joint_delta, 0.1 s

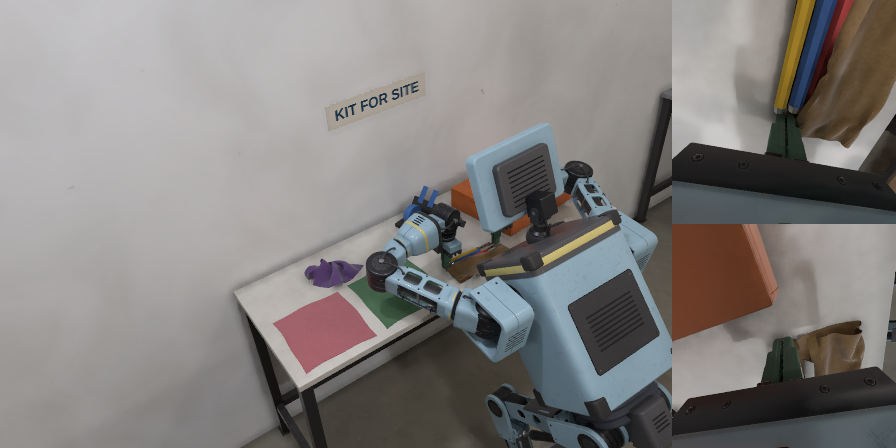R joints 138 34 -85 115 -78 96 -8, 456 -118 14, -1 0 -100, -100 0 1, 2. L joints 137 33 -85 115 -79 96 -9, 458 111 13, 1 1 -100, -100 3 -1, 1. Torso joints 218. Base. Camera -668 1016 1213, 75 -34 -56, -49 -86 -13

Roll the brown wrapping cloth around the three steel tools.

R500497499485498504493498 L500497500488499502492499 B500500500
